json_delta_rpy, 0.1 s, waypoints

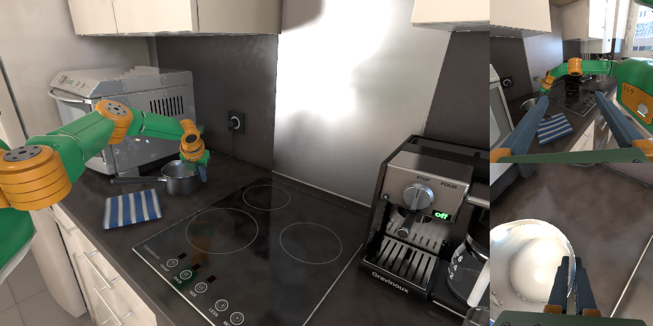R 539 -354 34, 50 -5 -86, -27 -96 -10, 8. L 345 109 305, -11 -99 -7, -99 10 6, 80. Camera -279 -457 457, 91 -5 -41, -6 -100 0

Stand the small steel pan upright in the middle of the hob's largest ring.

{"right": {"position": {"x": -1.3, "y": -0.7, "z": 19.7}, "rotation": {"roll": 0.4, "pitch": -0.1, "yaw": 0.0}, "grip": 0.00}, "left": {"position": {"x": 0.0, "y": 0.2, "z": 0.0}, "rotation": {"roll": 0.0, "pitch": -0.1, "yaw": 0.0}}}
